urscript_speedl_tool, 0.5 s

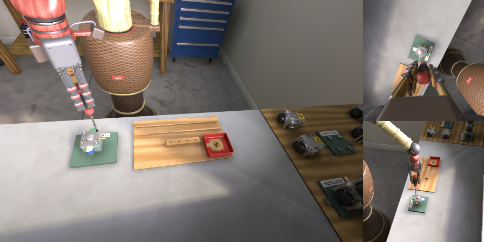R -228 351 337, -1 100 1, -59 -1 81, 30. Camera 601, 10 77 63, 99 -13 0

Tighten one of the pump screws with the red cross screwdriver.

speedl(in_tool([-0.001, 0.006, 0.000, -0.01, -0.04, 2.24]), a=5)
rq_move(213)
